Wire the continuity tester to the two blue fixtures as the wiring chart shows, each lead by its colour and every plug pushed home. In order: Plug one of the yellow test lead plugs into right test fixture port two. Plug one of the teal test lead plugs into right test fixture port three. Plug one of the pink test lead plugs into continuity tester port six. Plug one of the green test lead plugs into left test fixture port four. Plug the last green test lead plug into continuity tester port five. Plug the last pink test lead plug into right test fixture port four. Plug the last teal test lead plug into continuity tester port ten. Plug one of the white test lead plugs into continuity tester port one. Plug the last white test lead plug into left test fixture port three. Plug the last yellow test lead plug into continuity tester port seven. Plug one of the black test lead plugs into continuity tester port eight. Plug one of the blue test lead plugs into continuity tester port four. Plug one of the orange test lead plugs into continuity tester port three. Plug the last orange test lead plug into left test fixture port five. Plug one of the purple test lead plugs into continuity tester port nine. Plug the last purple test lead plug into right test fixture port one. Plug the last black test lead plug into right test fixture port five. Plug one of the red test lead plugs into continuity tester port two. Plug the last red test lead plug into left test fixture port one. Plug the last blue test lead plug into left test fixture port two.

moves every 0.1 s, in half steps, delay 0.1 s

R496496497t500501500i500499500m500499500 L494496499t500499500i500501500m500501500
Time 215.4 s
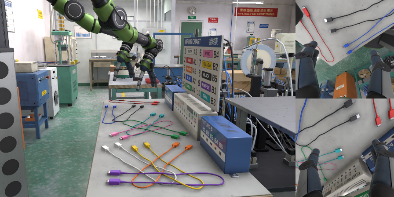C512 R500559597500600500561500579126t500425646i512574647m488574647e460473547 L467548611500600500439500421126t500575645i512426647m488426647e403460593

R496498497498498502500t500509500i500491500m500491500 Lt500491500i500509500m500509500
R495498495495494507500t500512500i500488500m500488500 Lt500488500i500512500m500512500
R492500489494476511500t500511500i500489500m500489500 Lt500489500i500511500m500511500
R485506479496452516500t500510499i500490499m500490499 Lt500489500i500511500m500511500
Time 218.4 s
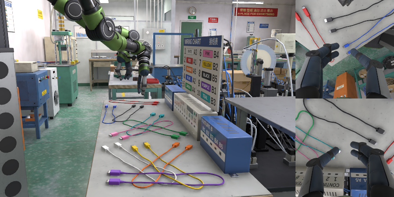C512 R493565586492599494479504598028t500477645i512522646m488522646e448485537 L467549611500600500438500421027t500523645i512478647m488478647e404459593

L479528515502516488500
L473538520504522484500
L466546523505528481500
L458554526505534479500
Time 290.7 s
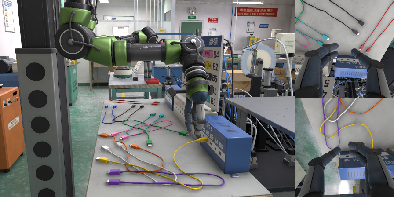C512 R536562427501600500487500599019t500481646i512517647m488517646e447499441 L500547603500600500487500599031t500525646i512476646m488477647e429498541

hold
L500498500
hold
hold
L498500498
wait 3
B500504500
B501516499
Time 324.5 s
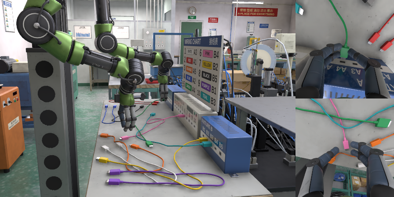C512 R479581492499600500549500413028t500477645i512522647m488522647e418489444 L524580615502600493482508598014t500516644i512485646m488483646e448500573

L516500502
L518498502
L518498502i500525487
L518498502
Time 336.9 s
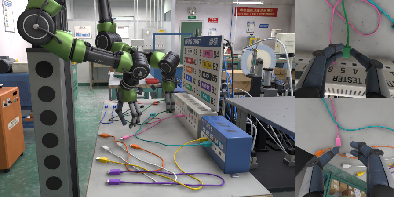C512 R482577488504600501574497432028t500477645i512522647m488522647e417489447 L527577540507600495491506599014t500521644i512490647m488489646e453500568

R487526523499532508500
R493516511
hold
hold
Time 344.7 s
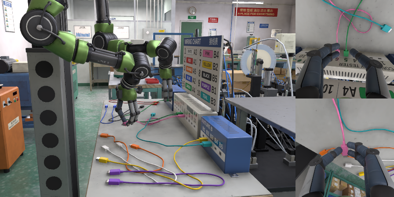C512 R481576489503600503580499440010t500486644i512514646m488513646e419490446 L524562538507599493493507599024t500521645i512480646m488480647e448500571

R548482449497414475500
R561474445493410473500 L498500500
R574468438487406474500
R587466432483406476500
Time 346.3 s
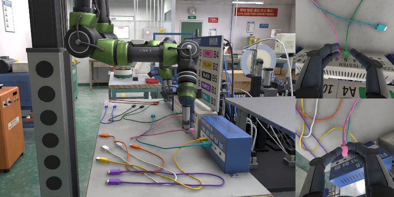C512 R536568442505599510510490599010t500486644i512514646m488513646e451500464 L524563538507600493492507599024t500521645i512480646m488480647e448500571

R522554470495454505500
R510540483
hold
hold
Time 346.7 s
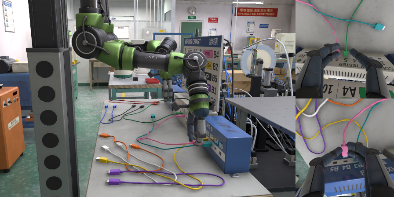C512 R540576438499600508487492599010t500486644i512514646m488513646e454500463 L524563538507600493492507599024t500521645i512480646m488480647e448500571

R500502500
R500500500
hold
hold
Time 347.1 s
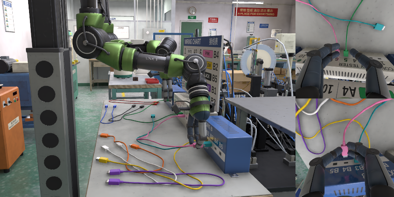C512 R540577437499600508485492599010t500486644i512514646m488513646e454500463 L524563538507600493492507599024t500521645i512480646m488480647e448500571

hold
hold
R500498500 L496498502
hold
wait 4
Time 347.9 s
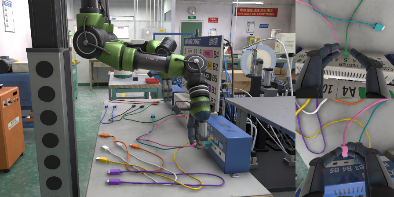C512 R540577437500600508485492599010t500486644i512514646m488513646e455500463 L523562539507600493492507599024t500521645i512480646m488480647e448500571

R502502500
R512508503
R520514504498500502500
R525516507
R527516507
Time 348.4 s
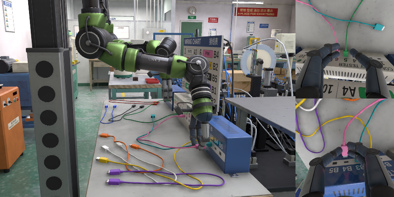C512 R543579437499600507485493599010t500486644i512514646m488513646e458500463 L523562539507600493492507599024t500521645i512480646m488480647e448500571

R527512507
R521508507
R518502504t500524488i500477489m500477488
R514500504
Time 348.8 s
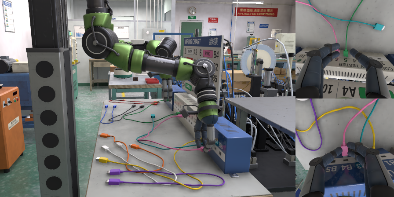C512 R547580438499600507485493599010t500486644i512514646m488513646e462500462 L524562539507600493492507599024t500521645i512480646m488480647e448500571

R512498501
R514498502
R516498502
R516498504
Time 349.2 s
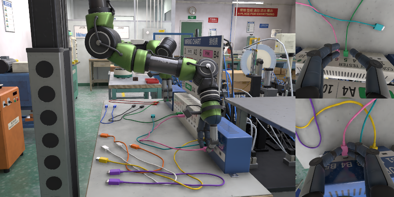C512 R549581439499600507485493599010t500486644i512513646m488513646e464500462 L523562539507600493492507599024t500521645i512480646m488480647e448500571

R516498504
R518498502
R518498502 L500500500
R518498502500498498500
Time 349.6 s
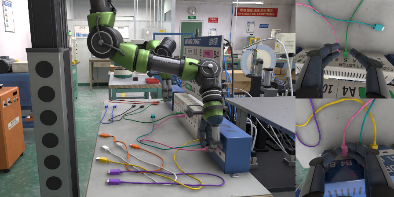C512 R550581439498600507485493599010t500486644i512513646m488513646e467500462 L523562539508599493492507599024t500521645i512480646m488480647e448500571

R518498502500496498500
R520498502
R522498503
hold
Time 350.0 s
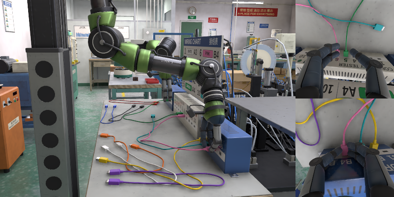C512 R551581439498600507484493598010t500486644i512513646m488513646e468500462 L523562538508599493492507599024t500521645i512480646m488480647e448500571

R518498502
R518498502t500526486i500478490m500479490
R520498502500500500500
hold
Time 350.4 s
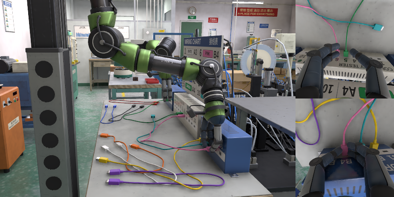C512 R552581439498600507483493598010t500486644i512514646m488513646e468500462 L523562538508599493492507599024t500521645i512480646m488480647e448500571

hold
hold
R508498501t500515493i500487495m500488495 L495500524498504502500
R498498500t500501500i500499500m500499500 L488500547498508504500
R496498502t500499500i500501500m500501500 L478500580498510504500
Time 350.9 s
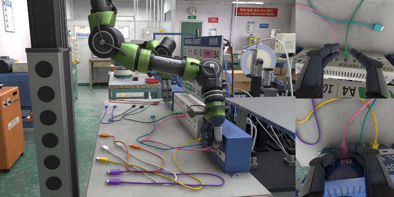C512 R552581439498600507482493598011t500486644i512514646m488513646e468500462 L523562539507599493493507599024t500521645i512480646m488480647e447500571

Rt500498500i500501500m500501500 L471500607500510504500
R498492502 L464500631502506504500
R498486502 L458500648503500504500
R498474500 L455500656506494503500
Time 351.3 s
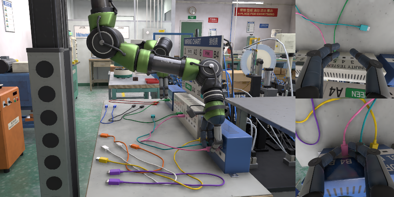C512 R551581439498600507482493598015t500483644i512516647m488515646e467500462 L520562554504600492498509600024t500521645i512480646m488480647e438500575

R496464500 L454500660506490503500
R494456499t500502500 L452500661508488503500
R488454503500498500500 L450498661508486503500
R476454515498490502500t500500501i500502500m500502500 L447498659510484503500
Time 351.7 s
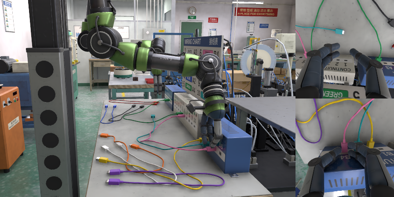C512 R551575439498600507483493598014t500484644i512516647m488515646e464500462 L512563582502600494493506600024t500521645i512480646m488480647e425498573

R462458534496478503500t500498501 L443496656510486503500
R449462570491458505500t500497501m500503500 L445496653510490501500
R441468604489444507500 L450498645508496501500
R441478638491436505500t500498501 L459500626508502499500
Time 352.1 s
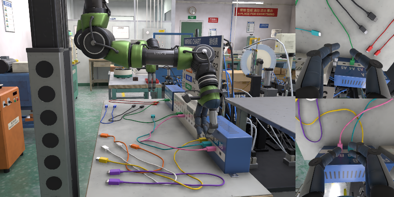C512 R546569444496600504473495596017t500483645i512518647m488517646e458500463 L505562604501600497486503599024t500521645i512480646m488480647e423497566

R445490658496436502500 L467500603506506499500
R449502669502442500500 L480500568504506498500
R455510676508446499500
R458510678510448499500 L496498514502502500500
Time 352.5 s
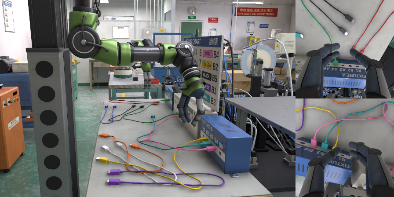C512 R537567470494600498439498579020t500481646i512518647m488518646e448499459 L499562623502600499488501599024t500521645i512480646m488480647e427498561

R456508678510448499500 L498498504
R452502680508448499500
R448494679508446499500
R442488678506446499500
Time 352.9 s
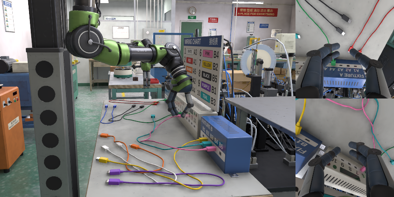C512 R530568498495600500419496559020t500481646i512518647m488518646e452500457 L499562623501600500489500599024t500521645i512480646m488480647e427498561

R438484676506446499500
R433488673504450498500
R433496673506454499500
R435514673506458499500
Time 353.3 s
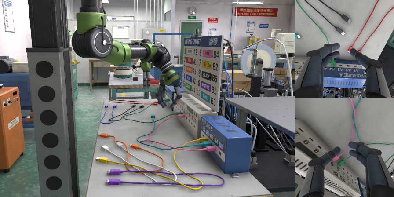C512 R522566523496600501407497536020t500481646i512518647m488518646e457500460 L499562624501600500489500599024t500521645i512480646m488480647e427498561

R441532670506462499500
R450552661504464498500
R458564644502466496500
R466570611500474496500
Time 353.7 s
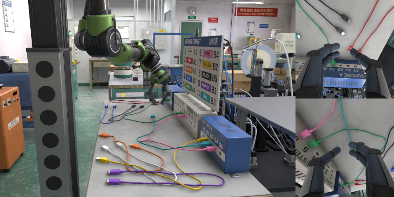C512 R513570550498600501401497514020t500481646i512518647m488518646e463499473 L499562624501600500489500599024t500521645i512480646m488480647e427498561

R475566578498482496500
R485546542498490496500
R492524519
hold
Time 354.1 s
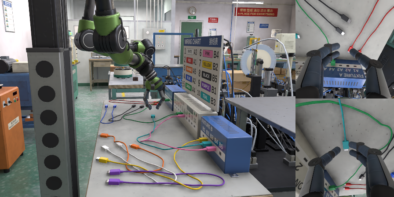C512 R509580565500600500400500502020t500481646i512518647m488518646e466497487 L499562624501600500489500599024t500521645i512480646m488480647e427498561

hold
hold
hold
hold
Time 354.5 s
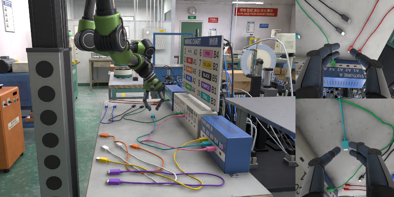C512 R509582565500600500400500502020t500481646i512518647m488518646e466496488 L499562624502600500489500599024t500521645i512480646m488480647e427498561

hold
hold
L498498496
R498500496
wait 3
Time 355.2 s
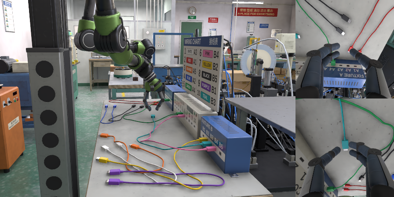C512 R509582565500600500400500502020t500481646i512518647m488518646e466496488 L499562623502600500489500599024t500521645i512480646m488480647e427498561

R496516500t500496500i500504500m500504500
R496534502500504502500t500495500i500506500m500505500
R496544502t500495500i500505500
R498544502
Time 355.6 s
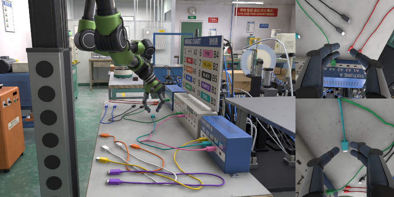C512 R508585565500600500400500502027t500477646i512522647m488522646e467496489 L499562623502600500489500599024t500521645i512480646m488480647e427498561

R498538500
R498530498
hold
R498508498
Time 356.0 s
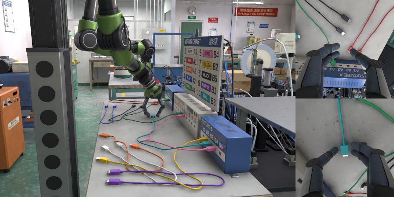C512 R508591566499600500400499503031t500475646i512523647m488523646e468494493 L499562624502600500489500599024t500521645i512480646m488480647e427498561

hold
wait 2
Rt500504500i500496500m500497500
R496500498t500505500i500495500m500496500
Ri500495500m500496500
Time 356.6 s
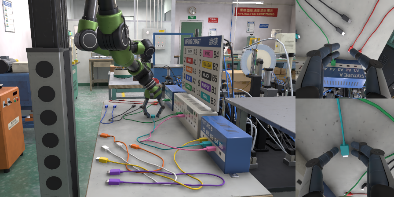C512 R508591566500600500400500503030t500476645i512523647m488523646e468494494 L499562623502600500489500599024t500521645i512480646m488480647e427498561

R497500496t500505500i500495500m500496500
Rt500505500i500495500m500496500
Rt500505500i500495500m500496500
Rt500499500i500499500m500496500
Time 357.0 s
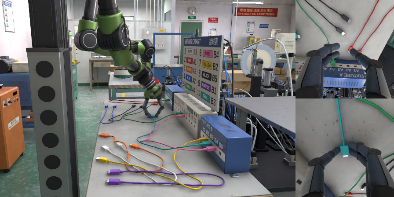C512 R508591566500600500400500503019t500481646i512517647m488518646e468494494 L499562624502600500489500599024t500521645i512480646m488480647e427498561

Rt500511496i500491497m500493498
R498494498t500522490i500483493m500485494
R498484496t500530484i500477489m500478490
R501462494502504500500i500476489
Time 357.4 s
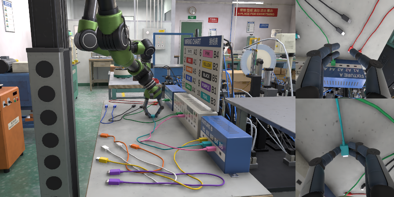C512 R508591566499600500400500503016t500483645i512516647m488516647e468494493 L499562624502600500489500599024t500521645i512480646m488480647e427498561

R504442484502510500500i500475488m500477489
R517424456504524500500
R532414421502542502500
R545410391502558502500
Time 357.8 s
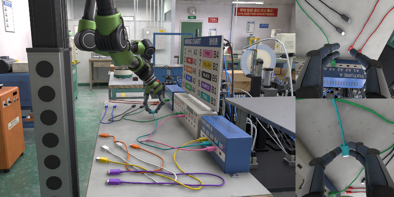C512 R509584563499600501400499508014t500485644i512516647m488516646e467496488 L499562624502600500489500599024t500521645i512480646m488480647e427498561

R556410370500568500500
R562426352500574500500
R564444340500578502500
R561468332498578502500
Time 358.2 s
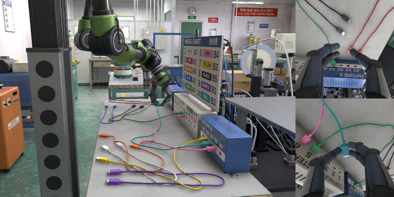C512 R517570545499600503409498541014t500485644i512516647m488516646e464499474 L499562623502600500489500599024t500521645i512480646m488480647e427498561

R557486328496578502500
R553502325494578499500
R551514327494580499500
R543528346498582500500
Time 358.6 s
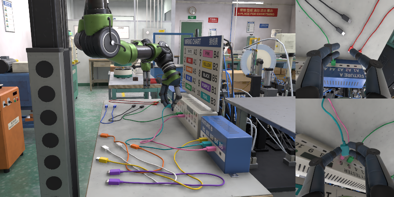C512 R527566519499600503434497575014t500485644i512516647m488516646e461500465 L499562623502600500489500599024t500521645i512480646m488480647e427498561

R535540373504580502500
R517550405506568503500
R504552434504550500500
R497538461502530500500
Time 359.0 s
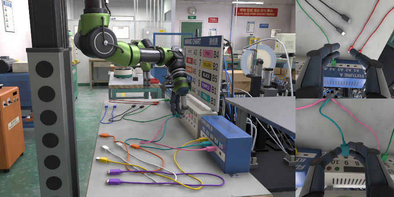C512 R534573496499600505474495597014t500485644i512516647m488516646e459500463 L499562623502600500489500599024t500521645i512480646m488480647e427498561

hold
Rt500526487m500476489
hold
hold
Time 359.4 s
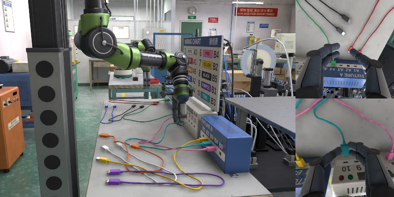C512 R533577492499600506484494598014t500485644i512516647m488516646e459500463 L499562623502600500489500599024t500521645i512480646m488480647e427498561

R500500500
R508506501500502500500
R518512500502504500500
R524518501504506500500
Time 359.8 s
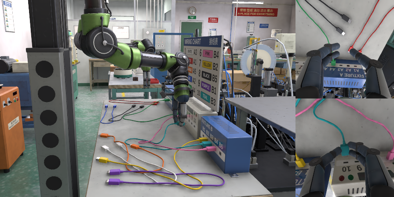C512 R534577493499600506484494599014t500485644i512516647m488516646e460500463 L499562623502600500489500599024t500521645i512480646m488480647e427498561

R528518501504506500500
R528514501
R526510503502504500500
R522504503
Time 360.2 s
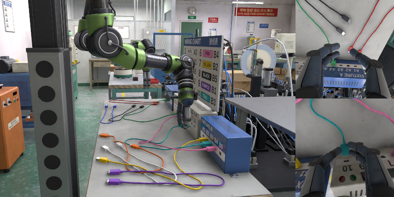C512 R539580493499600507487493599014t500485644i512516647m488516646e464500465 L499562623501600500489500599024t500521645i512480646m488480647e427498561

R518502502
R516500502
R514500502
R514500502
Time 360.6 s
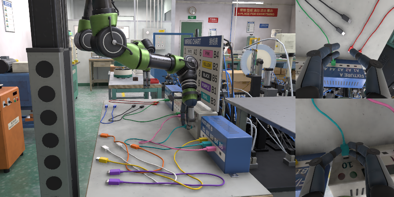C512 R542581493499600508488492599014t500485644i512516647m488516646e467500467 L499562623502600500489500599024t500521645i512480646m488480647e427498561

R516498502
R516498502
R518498502
R518498500500498498500
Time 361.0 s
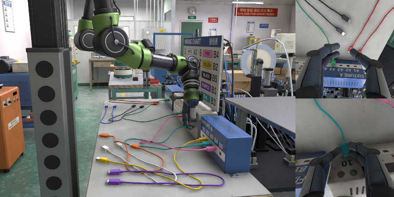C512 R543581494498600508488492599014t500485644i512516647m488516646e469499468 L499562623502600500489500599024t500521645i512480646m488480647e427498561

R518500500500496498500
R518500500500494498500
R520500502
R520498502500496498500
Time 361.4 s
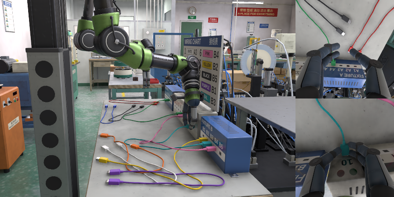C512 R544581494498600507486492599014t500485644i512516647m488516646e470499469 L498562623502600500489500599024t500521645i512480646m488480647e427498561

R518500502500496498500
R518498502
R520498502
Rt500527485i500476489m500478490
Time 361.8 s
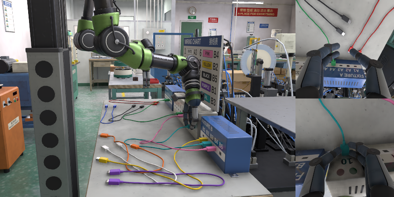C512 R545581494498600507483492598014t500485644i512516647m488516646e470499469 L498562623502600500489500599024t500521645i512480646m488480647e427498561

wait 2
R508498501t500514494i500487495m500488496
R500498500t500499500i500499500m500499500
R498498500t500498500i500501500m500501500
Rt500497500i500502500m500502500
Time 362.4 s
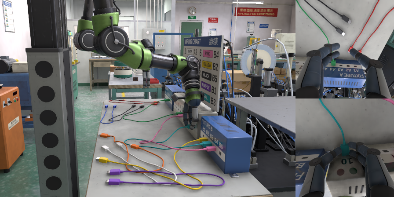C512 R545581494499600508483492598016t500484644i512517647m488517647e469499468 L498562623502600500489500599024t500521645i512480646m488480647e427498561

R500494500m500502500
R500486500
R498474502t500501500i500501500
R498462502t500501500
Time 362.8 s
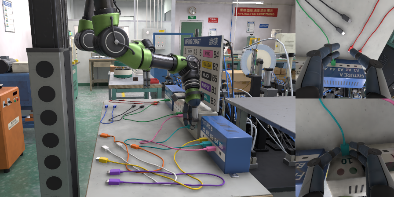C512 R545580494499600508483492598021t500481644i512519647m488519647e469499468 L499562623501600500489500599024t500521645i512480646m488480647e427498561

R494456499m500501499
R488452497500498500500
R477452493500488502500
R465454486498478502500t500499500i500501499
